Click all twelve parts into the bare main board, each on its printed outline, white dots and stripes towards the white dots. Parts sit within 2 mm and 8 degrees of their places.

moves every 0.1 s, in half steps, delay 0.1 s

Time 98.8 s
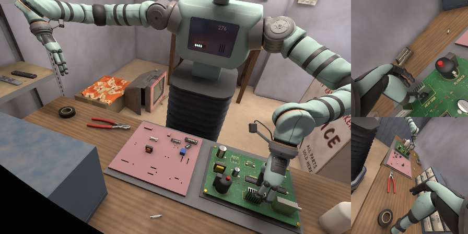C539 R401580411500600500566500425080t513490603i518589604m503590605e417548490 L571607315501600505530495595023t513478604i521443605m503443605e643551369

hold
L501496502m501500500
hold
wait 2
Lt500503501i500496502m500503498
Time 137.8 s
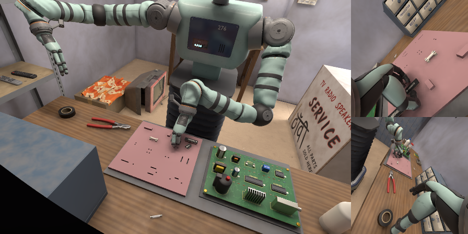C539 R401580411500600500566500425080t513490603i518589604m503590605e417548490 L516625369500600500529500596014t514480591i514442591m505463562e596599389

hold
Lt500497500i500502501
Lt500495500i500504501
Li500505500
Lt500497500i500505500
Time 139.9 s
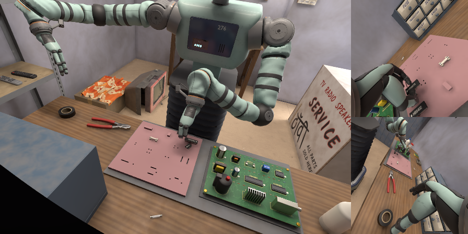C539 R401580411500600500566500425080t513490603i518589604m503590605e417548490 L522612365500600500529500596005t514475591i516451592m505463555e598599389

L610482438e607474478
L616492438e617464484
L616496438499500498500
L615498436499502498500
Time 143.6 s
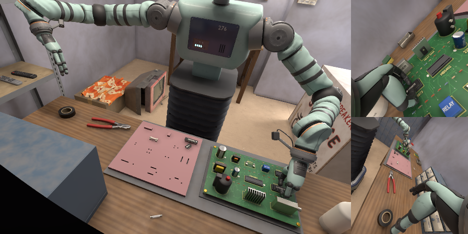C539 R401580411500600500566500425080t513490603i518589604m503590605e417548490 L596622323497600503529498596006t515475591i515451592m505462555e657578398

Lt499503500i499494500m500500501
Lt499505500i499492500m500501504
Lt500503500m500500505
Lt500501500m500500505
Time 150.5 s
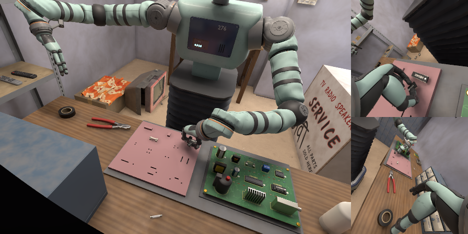C539 R401580411500600500566500425080t513490603i518589604m503590605e417548490 L528621363500600500573500432005t515475591i515451592m505463556e610582371

L558448482500456500500
L570456479503450501500
L573470477503446501500
L573482477500446500500
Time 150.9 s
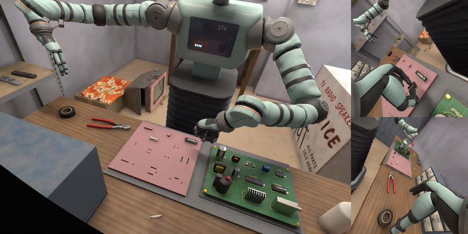C539 R401580411500600500566500425080t513490603i518589604m503590605e417548490 L541609359500600500593500462006t515475591i515451592m505462554e632576374

L575490476500446500500e576492540
L575496476500446500500
L573500477500446500500
L573498477500446500500
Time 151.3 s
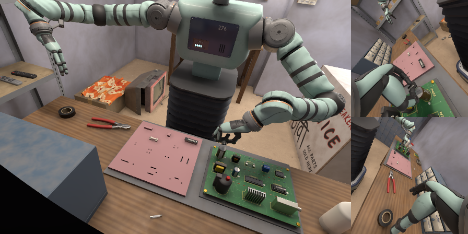C539 R401580411500600500566500425080t513490603i518589604m503590605e417548490 L556608354500600500600500498006t515475591i515451592m505462554e644574381

L576498478500446500500
L576498478499446498500e550484547
L575498476499446498500
L575498476500446500500
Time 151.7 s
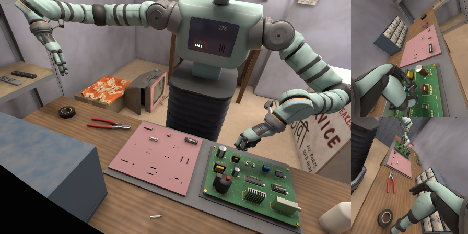C539 R401580411500600500566500425080t513490603i518589604m503590605e417548490 L574608348500600500590500543006t515475591i515451592m505462554e660569394

L573498477500446500500
L573500477499444498500
L573502477499444498500e521496537
L570508479499448498500
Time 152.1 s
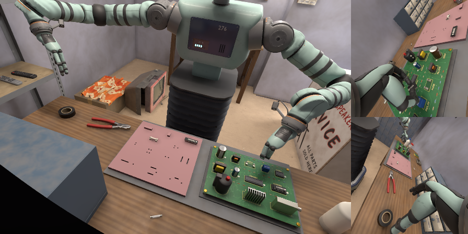C539 R401580411500600500566500425080t513490603i518589604m503590605e417548490 L590608343500600500564500576006t515475591i515451592m505462554e667565403

L562518480499454498500
L550526484500460500500
L533530490500472500500
L518532496499484498500
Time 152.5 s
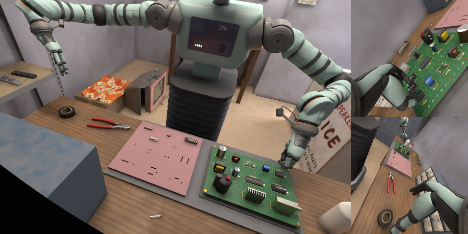C539 R401580411500600500566500425080t513490603i518589604m503590605e417548490 L602613338500600501536500593006t515475591i515451592m505462554e668568408

L509530500499492498500
L504522503
L501512502
L501506502
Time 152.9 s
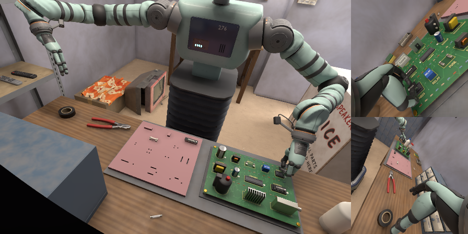C539 R401580411500600500566500425080t513490603i518589604m503590605e417548490 L604618338500600500531500595006t515475591i515451592m505462554e667572410

hold
hold
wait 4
L502498499499500503500
L502500499500500504500
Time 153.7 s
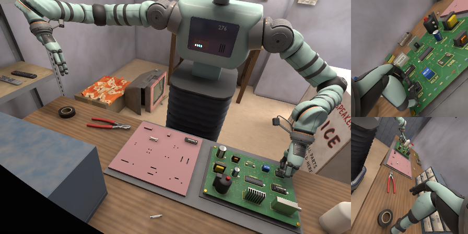C539 R401580411500600500566500425080t513490603i518589604m503590605e417548490 L604619338500600500531500595006t515475591i515451592m505462554e666572410

L502504499501502506500
L501506497502502508500
L501506497
L500508500
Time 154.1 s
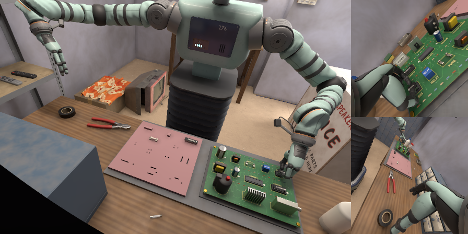C539 R401580411500600500566500425080t513490603i518589604m503590605e417548490 L603621337495600501532500595006t515475591i515451592m505462554e666573411

L501506502501500502500
hold
hold
hold
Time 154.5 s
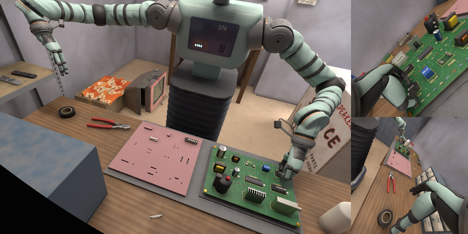C539 R401580411500600500566500425080t513490603i518589604m503590605e417548490 L603622337495600502532500595006t515475590i515451592m505462554e666573411

Lt500498499i500502499
Lt499500500i500501500
Lt500501500i500499500
Lt500502500i500498500
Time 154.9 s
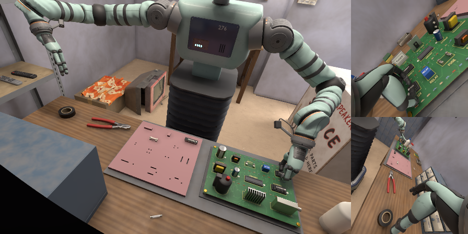C539 R401580411500600500566500425080t513490603i518589604m503590605e417548490 L603622337495600502532500595006t515475591i515451592m505462554e666573411

Lt500503500i500496500
Lt499505500i499492500m500501504
Lt499503500m500500505
Lm500500505
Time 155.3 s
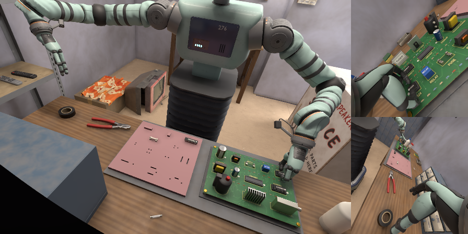C539 R401580411500600500566500425080t513490603i518589604m503590605e417548490 L603622337495600502532500595013t514479590i515445592m505463556e666573411

Lm500501504
Lm500501503
hold
Lm500500501
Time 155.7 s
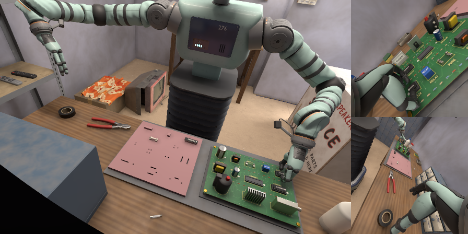C539 R401580411500600500566500425080t513490603i518589604m503590605e417548490 L603622337495600502532500595014t514480590i514442592m505464562e666573411

L501496502
L501492502
L496482504
L488470508
L470456515
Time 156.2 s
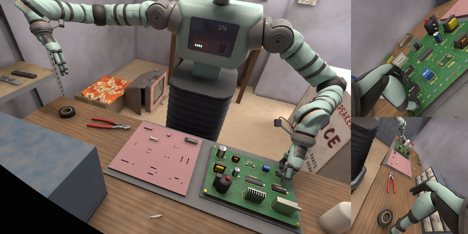C539 R401580411500600500566500425080t513490603i518589604m503590605e417548490 L602619338495600502532500595014t514480590i514442592m505464562e667572410

L445444525499500498500
L422444537
L401450547499500498500e453532445
L388460554e429548435
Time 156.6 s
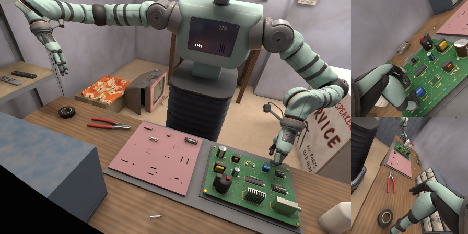C539 R401580411500600500566500425080t513490603i518589604m503590605e417548490 L585608346496600501532500595014t514480590i514442592m505464562e661575401

L383474556499500498500e410556431
L383490556e391560438
L383502556501500497500e378564456
L383516556
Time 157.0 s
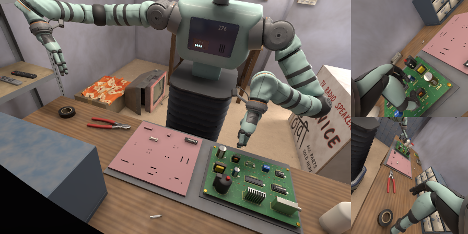C539 R401580411500600500566500425080t513490603i518589604m503590605e417548490 L563605356498600500532501595014t514480590i514442592m505464562e645584390

L385528555499502498500
L396534552499502498500
L414536543
L440534532500500500500e445514505
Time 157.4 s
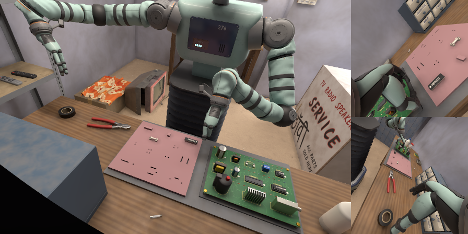C539 R401580411500600500566500425080t513490603i518589604m503590605e417548490 L536613368500600500532500595014t514480590i514442592m505464562e613598389

L465528520
L483520511
L496510504
L503504501
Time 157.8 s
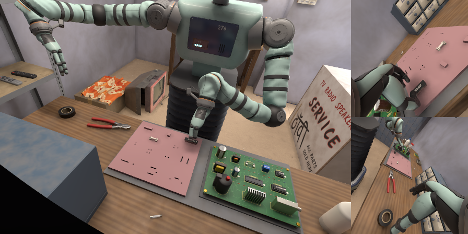C539 R401580411500600500566500425080t513490603i518589604m503590605e417548490 L530618371500600500532500595014t514480590i514442592m505464562e609599389

L503500501
hold
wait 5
L502500499
L502502499500498500500
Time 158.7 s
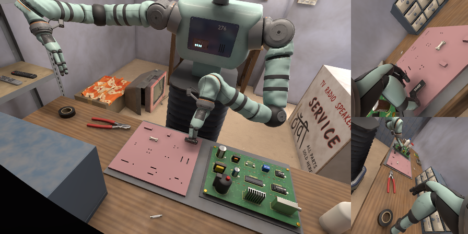C539 R401580411500600500566500425080t513490603i518589604m503590605e417548490 L530619371500600500532500595014t514480590i514442592m505464562e609599389

L502508499
L504516498500498500500
L504518498
L503516501
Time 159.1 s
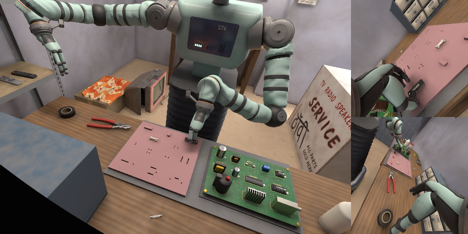C539 R401580411500600500566500425080t513490603i518589604m503590605e417548490 L531622370500600500531500595014t514480590i514442592m505464562e610599389

L503512501
L501506502
hold
hold
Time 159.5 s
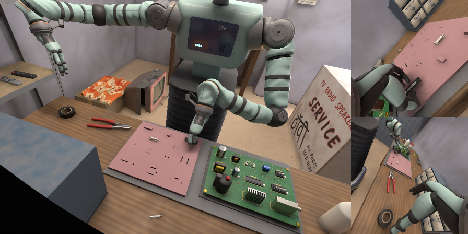C539 R401580411500600500566500425080t513490603i518589604m503590605e417548490 L530624370500600500531500595014t514480590i514442592m505464562e611599389

hold
Lt501495500i501506500
hold
Li500506500
Lt500498500i500506500
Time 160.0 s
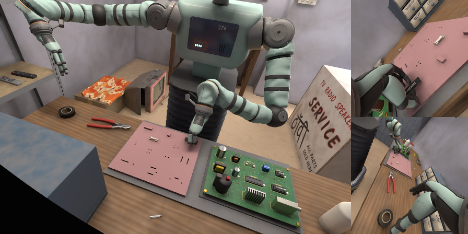C539 R401580411500600500566500425080t513490603i518589604m503590605e417548490 L530624370500600500531500595008t515476591i515447592m505464562e611599389

Lt500498500i500506500
Lt500498500i501506500
Lt500501499i501502498
Lt500498498i501504497m500500498
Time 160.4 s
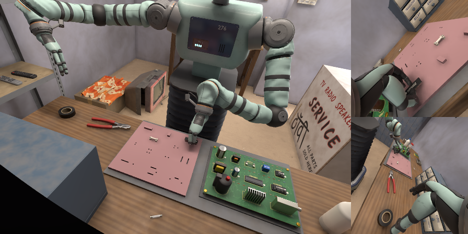C539 R401580411500600500566500425080t513490603i518589604m503590605e417548490 L530624370500600500531500595005t515475591i515451593m505464562e611599389

L504496503m500500497
L504492503t500496499i500505498
L503482501t500497499m500500497e495498494
L503468501t500496499i501506498e491498496
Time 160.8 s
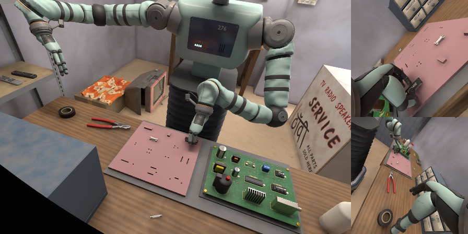C539 R401580411500600500566500425080t513490603i518589604m503590605e417548490 L531623370500600500531500595001t515473590i516454591m505464559e610599389

L509456496m500500497e492500497
L520448486t500498499i500503499e498498496
L537448471t500497501i500502501m500500505e517490489
L554456455t500496501i500501501
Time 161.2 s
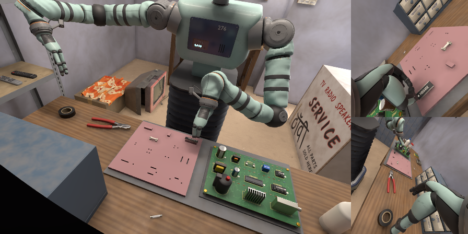C539 R401580411500600500566500425080t513490603i518589604m503590605e417548490 L535613367500600500531500595000t515470589i516458590m505464557e611598388

L540476469t500496501
Lt500496500
L503498501t500495500
Lt500499499i500502499
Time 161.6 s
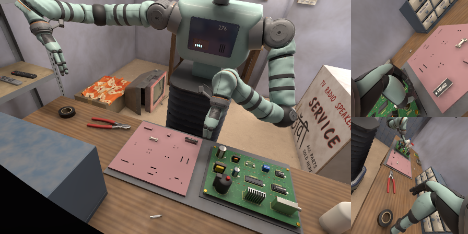C539 R401580411500600500566500425080t513490603i518589604m503590605e417548490 L540610363500600500531500595000t514466591i516457592m505464562e616596387

L501498502i500502499
L498498505t500505500i499496500
L493502513t500509500i499489500
L482508522t500511500i498486500
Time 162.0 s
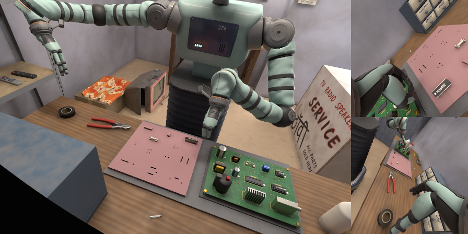C539 R401580411500600500566500425080t513490603i518589604m503590605e417548490 L539610364500600500531500595000t514471591i515453592m505464562e614597387

L474512529t500509500
L476518528500502500500t500505500
L480522523i500498500
L491522513
